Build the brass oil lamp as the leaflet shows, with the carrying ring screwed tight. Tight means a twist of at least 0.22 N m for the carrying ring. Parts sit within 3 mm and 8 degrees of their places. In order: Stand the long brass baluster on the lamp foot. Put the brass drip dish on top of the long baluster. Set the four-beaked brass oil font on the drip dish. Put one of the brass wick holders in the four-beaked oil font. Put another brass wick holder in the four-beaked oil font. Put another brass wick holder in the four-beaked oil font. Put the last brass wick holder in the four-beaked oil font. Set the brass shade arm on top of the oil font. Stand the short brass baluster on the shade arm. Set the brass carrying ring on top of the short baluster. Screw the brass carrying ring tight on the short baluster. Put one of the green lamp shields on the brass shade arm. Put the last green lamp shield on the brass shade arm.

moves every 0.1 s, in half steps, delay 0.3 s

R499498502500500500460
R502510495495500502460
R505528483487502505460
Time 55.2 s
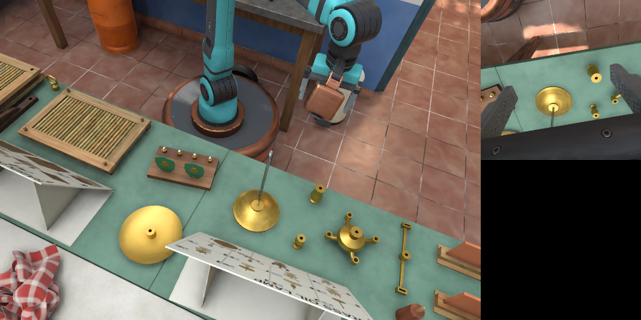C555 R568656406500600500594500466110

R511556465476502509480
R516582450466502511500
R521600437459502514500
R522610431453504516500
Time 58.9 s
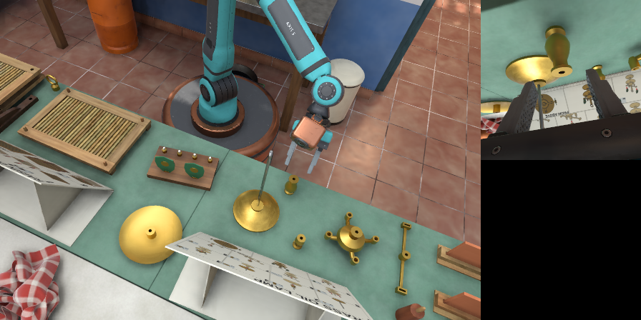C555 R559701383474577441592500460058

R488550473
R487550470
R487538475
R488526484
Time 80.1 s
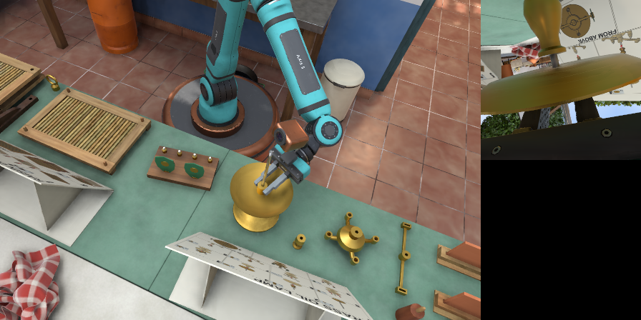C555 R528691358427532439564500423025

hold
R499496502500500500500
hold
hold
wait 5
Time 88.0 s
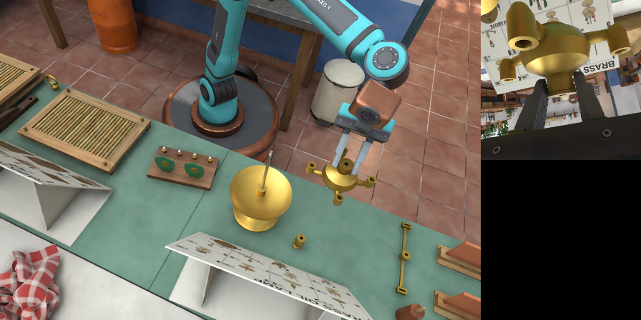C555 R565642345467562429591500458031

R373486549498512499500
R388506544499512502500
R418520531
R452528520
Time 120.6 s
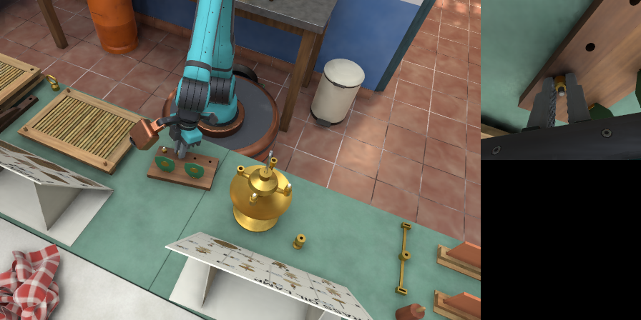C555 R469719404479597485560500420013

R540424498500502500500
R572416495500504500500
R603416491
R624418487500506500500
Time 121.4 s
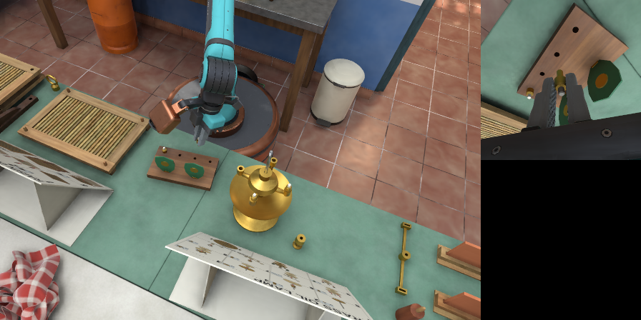C555 R488698403478596485557500418013

R622426438501506498500
R617428425499506497500
R612430416499506497500
R602438414501506498500
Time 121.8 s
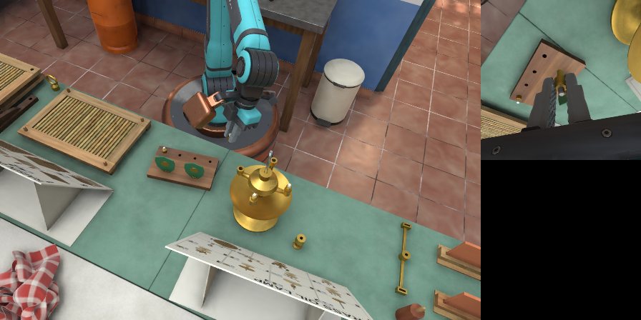C555 R510685396477596486554501416013

R590452420
R569478439501504498500
R547500459
R522508479498502499500
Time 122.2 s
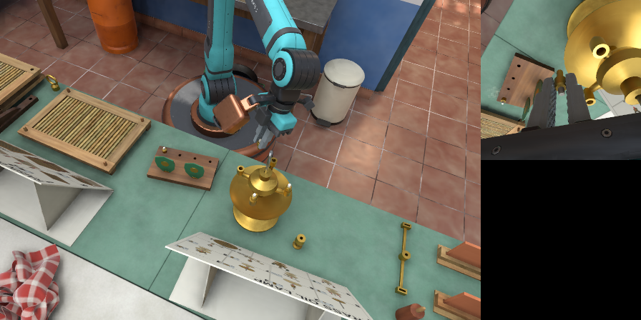C555 R529673382477597487551500414013

hold
hold
hold
hold
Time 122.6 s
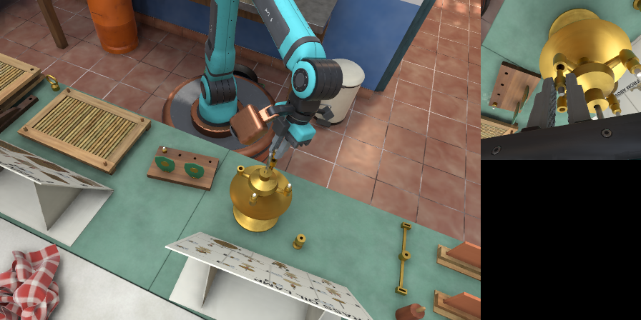C555 R537673375477597487550500413013

hold
hold
R497496503
hold
hold
R498498504
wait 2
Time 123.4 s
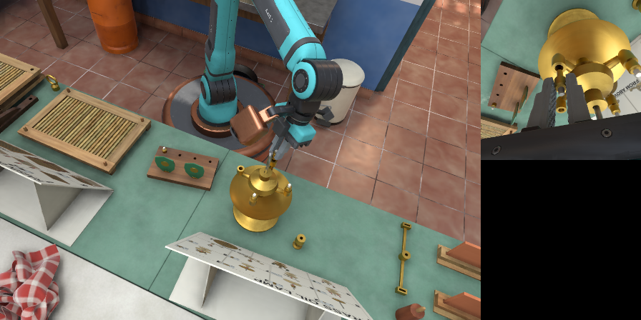C555 R537673375477597487550500413013

hold
R498500504
R500504504
R500508504
R499510502
R499510502
R499510502
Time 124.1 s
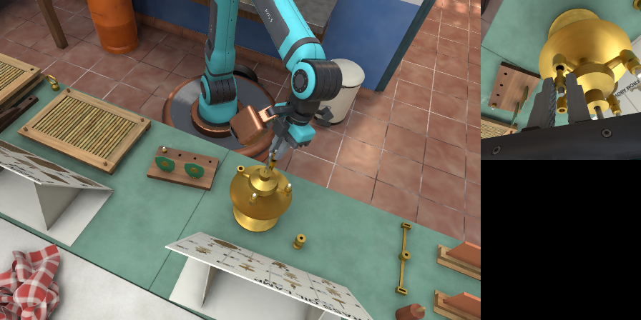C555 R537674375477597487550500413013

R498510504
R498510504
R498510504
R498510504
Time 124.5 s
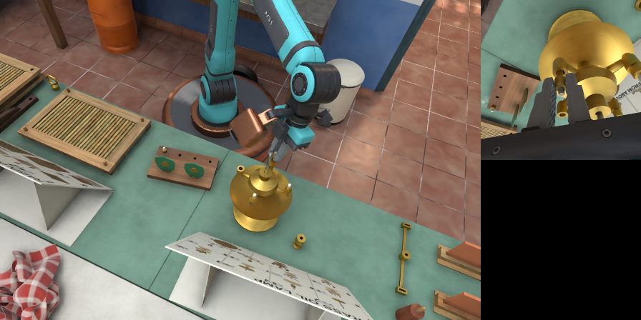C555 R537676375477597487550500413013

hold
R498502504
hold
hold
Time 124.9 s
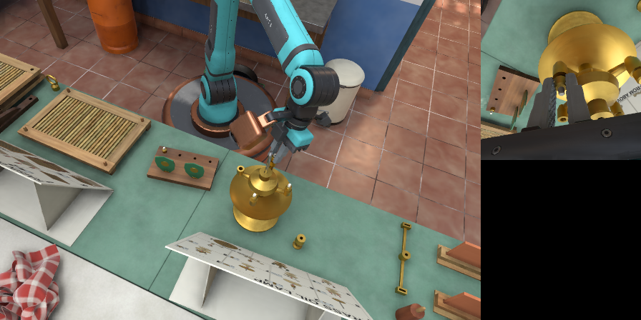C555 R537678375477597487550500413013

R499500502500500500517
hold
R499498502
hold
hold
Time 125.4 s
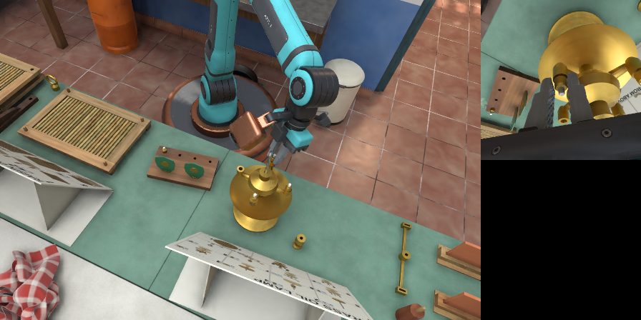C555 R537679375477597487550500413028

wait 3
R502474505500500500504
R501452507
R484442517
R460454526500498500500
R426486539500496500500
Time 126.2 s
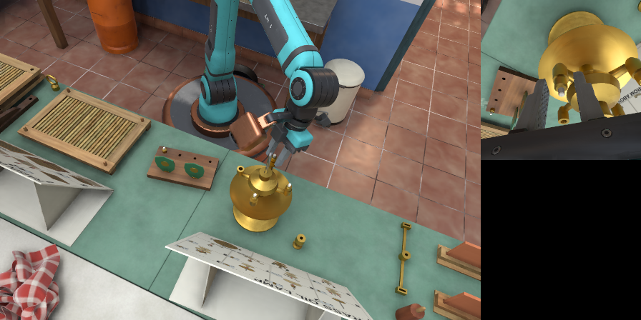C555 R537678375477597487550500413035

R397518549500496500500
R382544553500496500500
R377556555500496500500
R378560553500494500500
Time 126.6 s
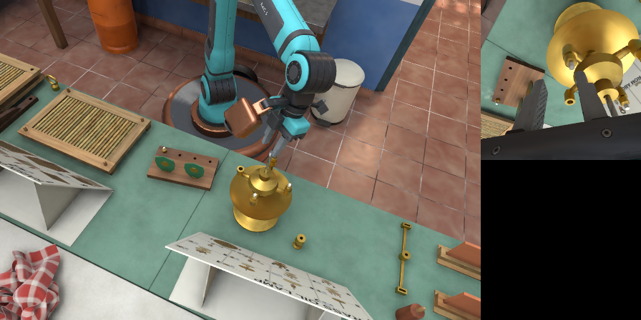C555 R532671378477597487551500414034

R380564554500494500500
R380564554
R380564554499496502500
R378564553499494502500
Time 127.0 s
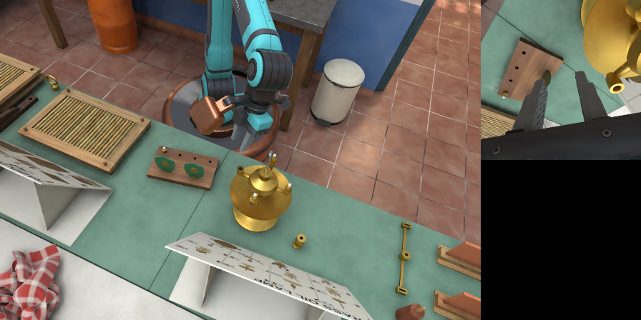C555 R511680387478597486553500415034

R379564551
R379564551499496502500
R381564550499496502500
R389560549499496502500
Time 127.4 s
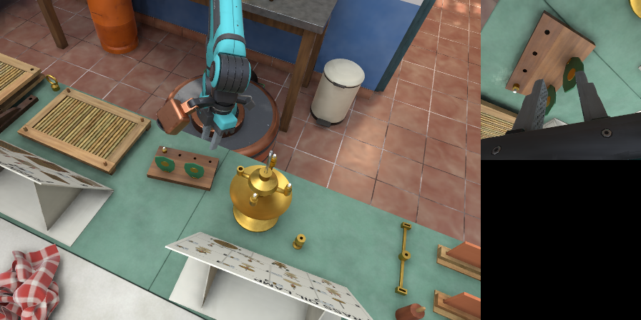C555 R491691396479597486556500417034

R402554544499496502500
R424542534
R446528524499498502500
R469514515
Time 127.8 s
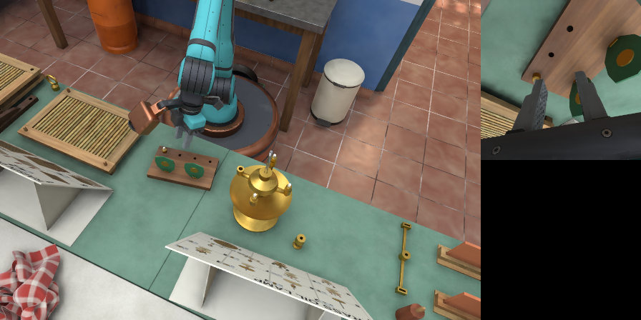C555 R470702404480597485558499419034

R486504507
R497500503
hold
hold
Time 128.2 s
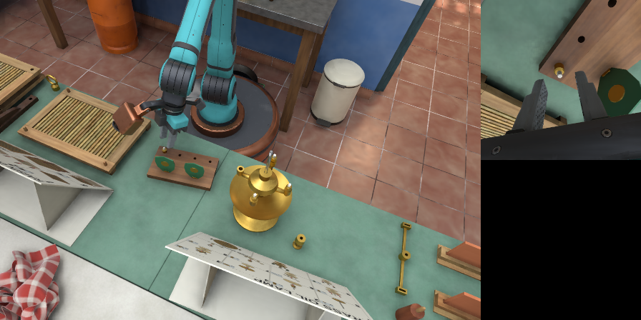C555 R459708409480597484559499419034

hold
hold
hold
R502498501
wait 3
R498516499
R495532498
R492546494
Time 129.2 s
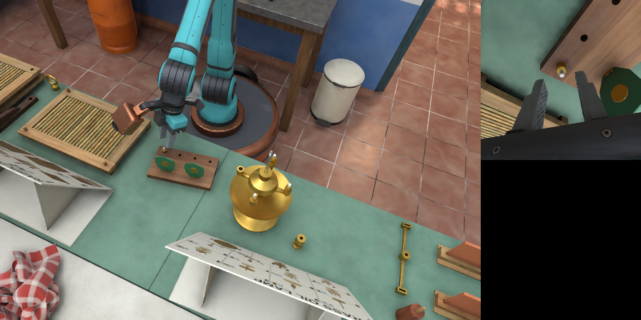C555 R459709409479597484559500419034

R492544494
R494536495
R496524498
R497512501
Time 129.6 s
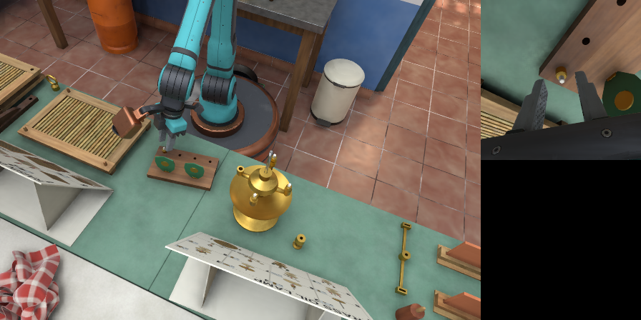C555 R458713408479597484559500419034

hold
hold
hold
R502498501500500500466
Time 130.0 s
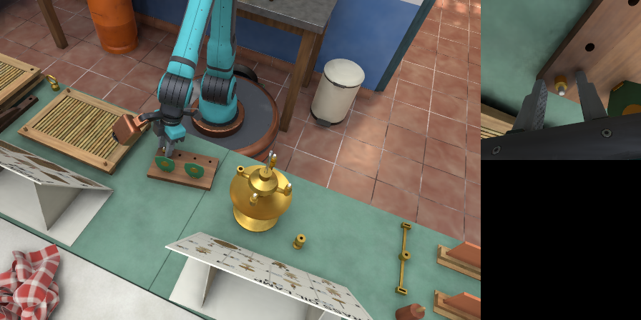C555 R457718407479597484559500419034

hold
hold
hold
hold
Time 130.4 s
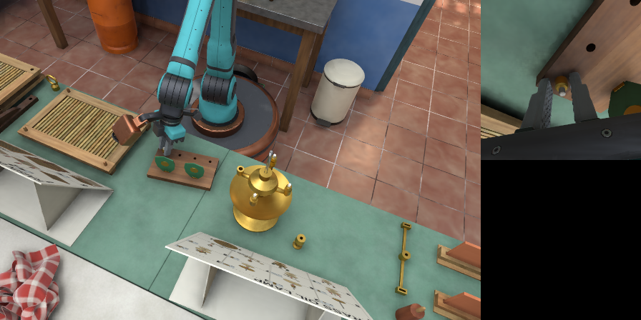C555 R457719407479597484559500419014

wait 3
R499480502
R500458500500498500500
R510436493500492500500
R524424485500486500500
R550414467500472500500
R569408452500460500500
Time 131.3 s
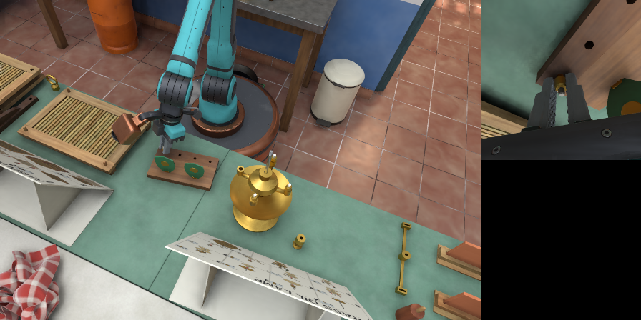C555 R457716407479597484559500419013

R589406439500450500500
R598408432500444500500
R604412428501442498500
R607416427499440497500
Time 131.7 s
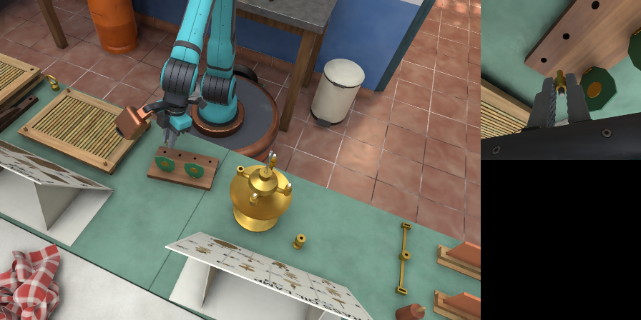C555 R464702402481597482570500429013

R609420426499440497500
R612426425499440497500
R613432423499440497500
R613436423499440497500
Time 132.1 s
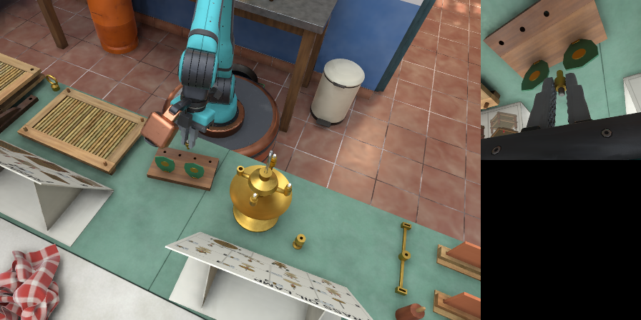C555 R479689392487597478588501452013

R609448426499444497500
R600462433499450497500
R577486451499462497500
R549506469499476497500
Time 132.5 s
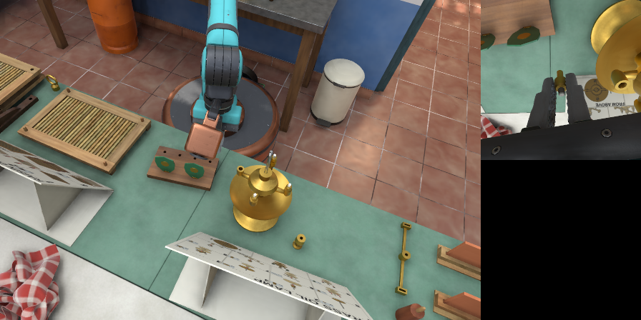C555 R498677379496597475599501486013

R524512486498488499500
hold
R502502501500498500500
R499498502
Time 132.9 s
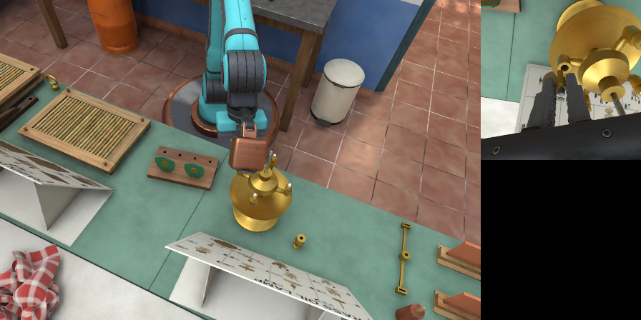C555 R514672368504597475599500515013

hold
hold
hold
hold
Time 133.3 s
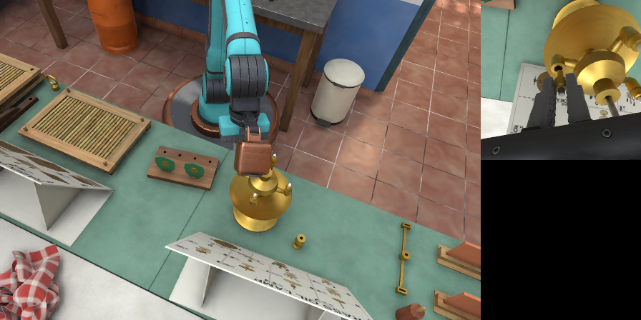C555 R516673367504597475599500517013

R498496504
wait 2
R497498503
R496502505
R496506505
R498510504
R499510502
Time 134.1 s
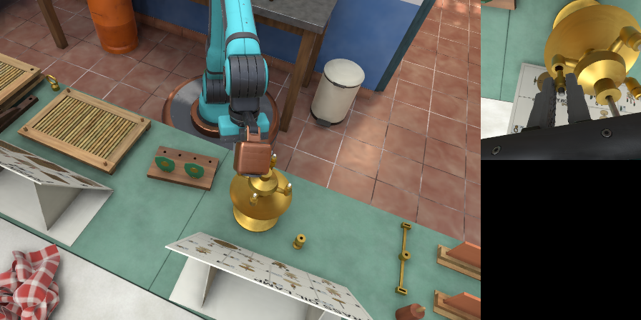C555 R515673367504597475599500517013

R499510502
R499510502
R498512504
R498514504
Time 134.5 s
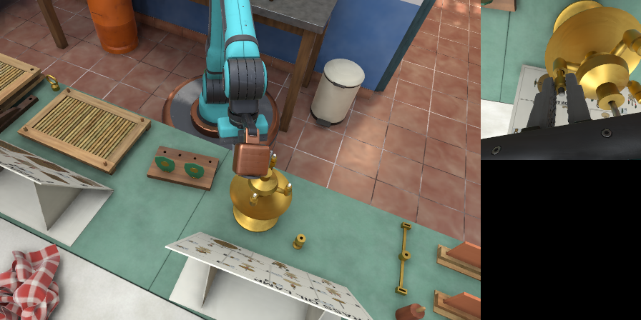C555 R515675367504597475599500517013

R498512505
R498508505
hold
hold
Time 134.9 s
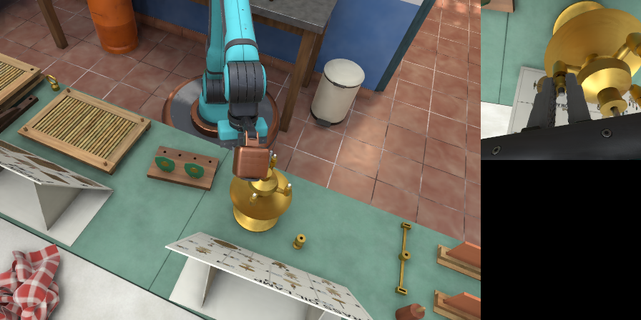C555 R515677367505597474599500517013

R498498504
hold
hold
R497498503500500500517
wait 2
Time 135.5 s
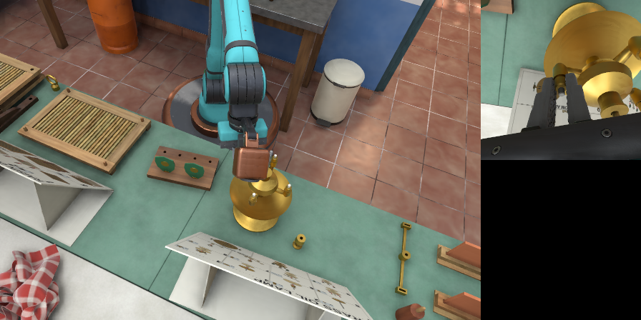C555 R515678367505597474599500517013

hold
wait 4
R500474509500500500518
R508450517500498500500
R536432531497492501500
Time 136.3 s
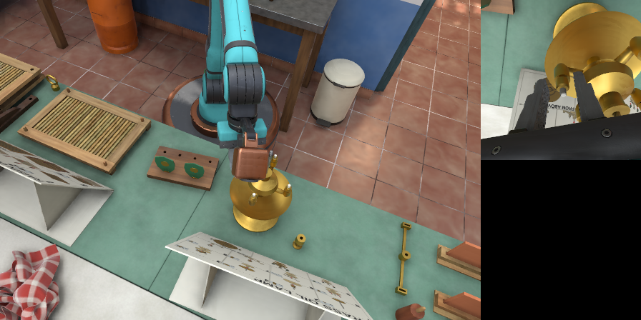C555 R515679367505597474599500517030

R570432544494484499500
R604442553492478499500
R622454554491474496500
R637474541491470496500
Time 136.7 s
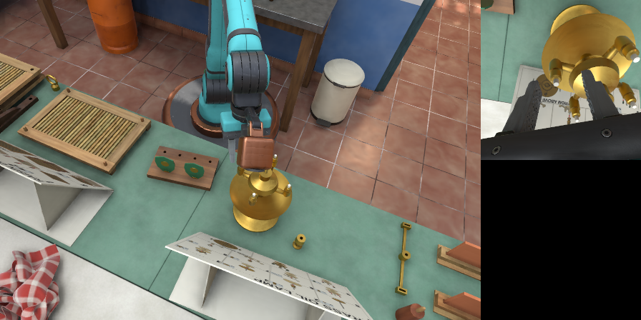C555 R518671370505596474598500520048

R645492523489468495500
R648514498490466493500
R644530476490466493500
R637544458491466491500
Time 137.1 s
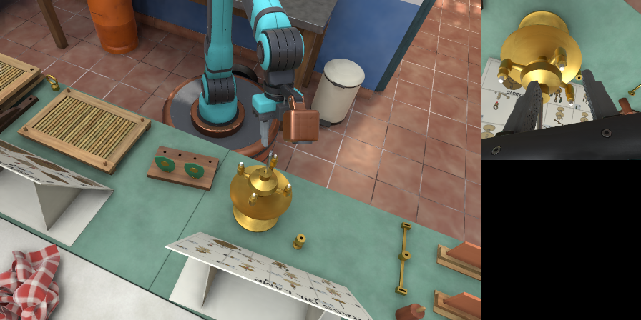C555 R539664378510595470594501535048

R629552446491466491500
R622558436491468491500
R617562429491470491500
R613566423491470491500
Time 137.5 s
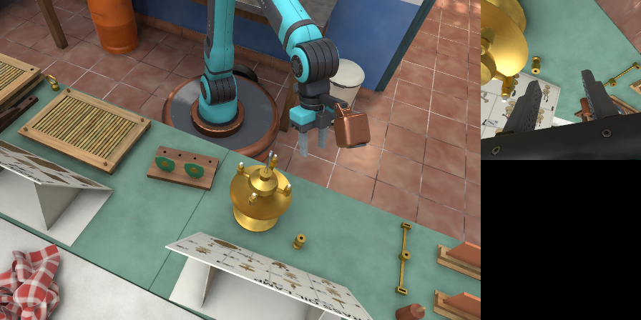C555 R564669374519592467585501553048

R609568422491470491500
R607570421491470490500
R607568421493470490500
R607568421493470490500
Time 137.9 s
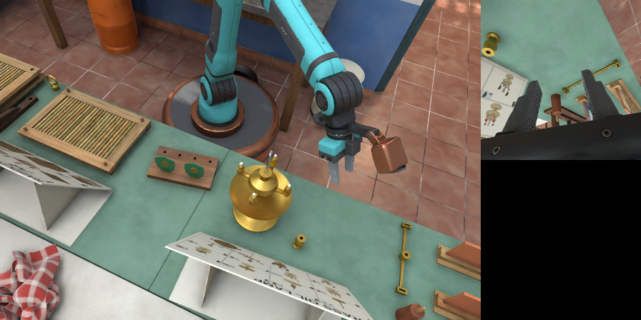C555 R584680362529590467574501567048

R608568419493472490500
R606568420494472489500
R605568422494472489500
R598564427493472490500
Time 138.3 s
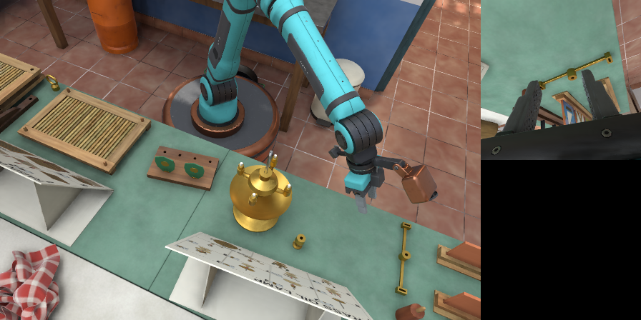C555 R603692348539587470561500579048

R590558435495476491500
R568544449495482491500
R549530463497486492500
R526514481
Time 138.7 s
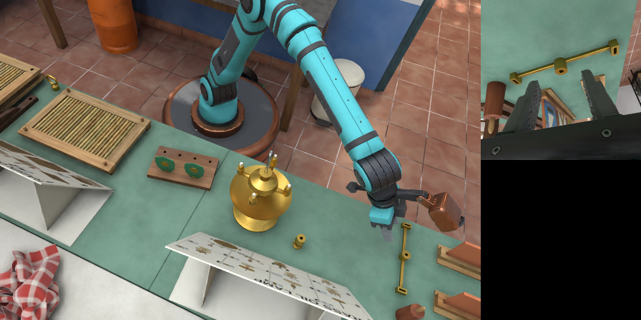C555 R621703335548584474547500588048

R510506491
hold
hold
hold
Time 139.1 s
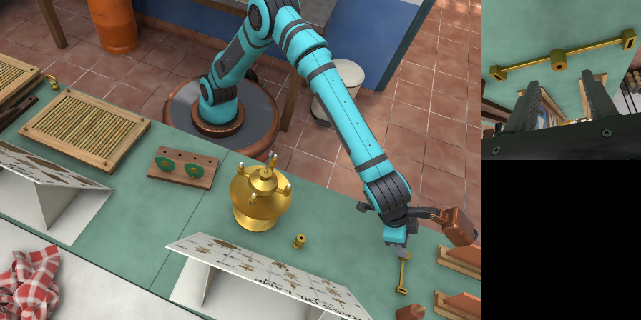C555 R629709329553582477540500592048

hold
R507516499
R516536494
R526552490
R529552489
R524538491
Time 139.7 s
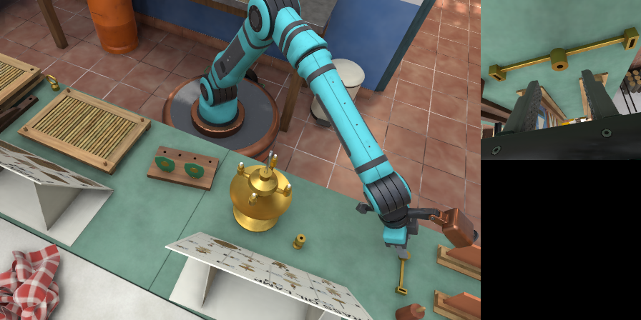C555 R629710329553582477540500592048

R518524495
R510512498
hold
hold
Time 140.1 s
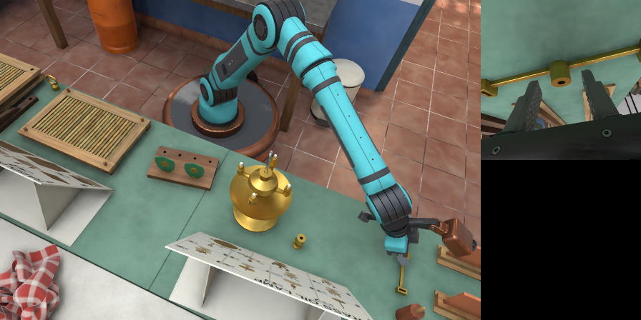C555 R634719327553582477540500592048

hold
hold
R499496502500500500460
R499496502500500500460
R499496502500500500460
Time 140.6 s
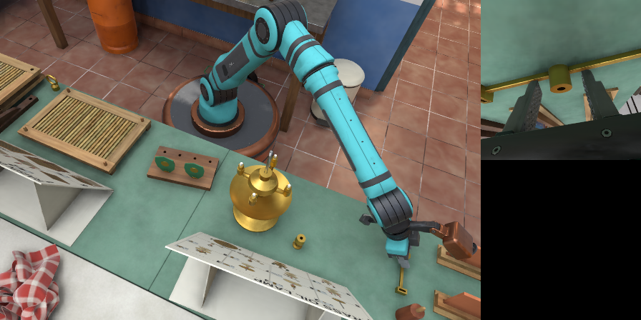C555 R635721326553582477540500592048

R498496504500500500477
hold
hold
R499496502
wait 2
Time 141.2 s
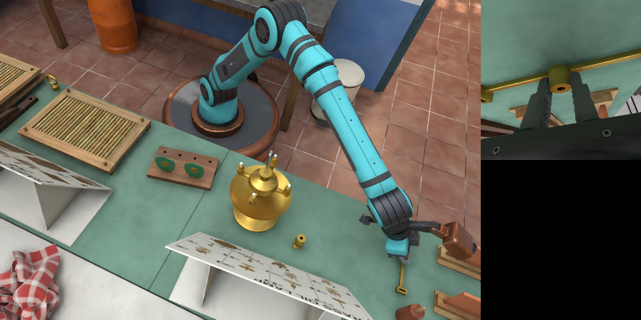C555 R635721326553582477540500592024

hold
R492476503500502500500
R485452504500506500500
R462424507500516500500
R436408511500528500500
R412402516500538500500
R396398517497544501500
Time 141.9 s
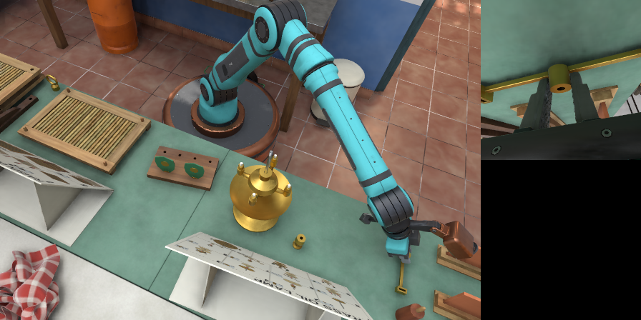C555 R634718326552582477541500591024

R389400518497548501500
R384402519497550501500
R384404521500550500500
R382404520499550502500
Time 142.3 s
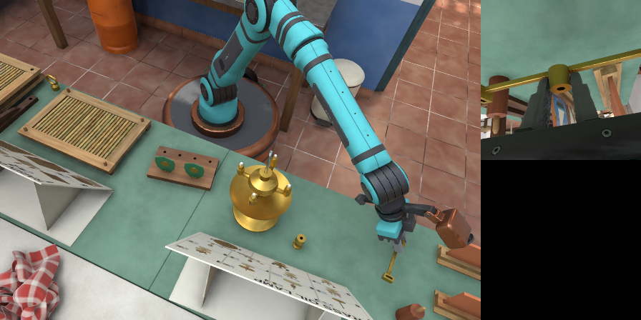C555 R621703328547582467558499582024

R379406521499552502500
R379404521499552502500
R378404523499552502500
R378406523499552502500
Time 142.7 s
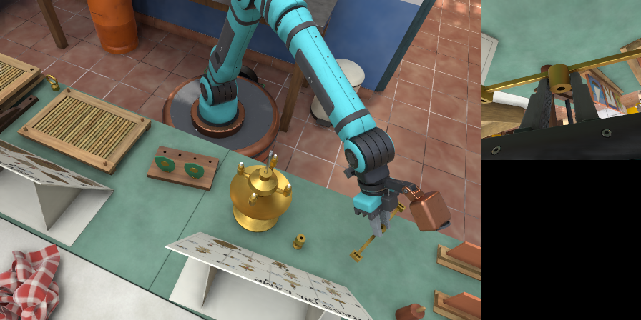C555 R604689331537582456577499564024

R378406524499552502500
R379406525500552500500
R377406526500552500500
R376408528499552502500
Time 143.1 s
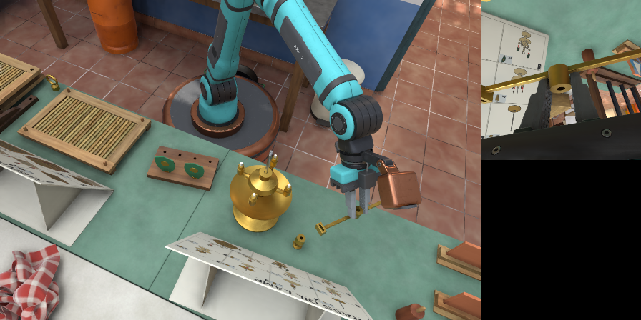C555 R581671334520582446594500534024

R378408533499554502500
R377412540499554502500
R378418553499556502500
R383428566501556503500
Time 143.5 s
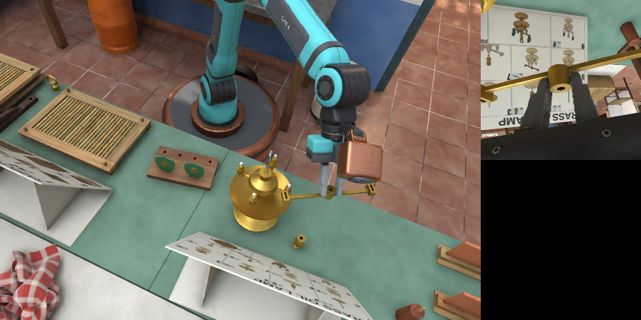C555 R560656338503582443600499504024

R403456581501552503500
R427486586501544503500
R456516570501530503500
R476528544502518501500
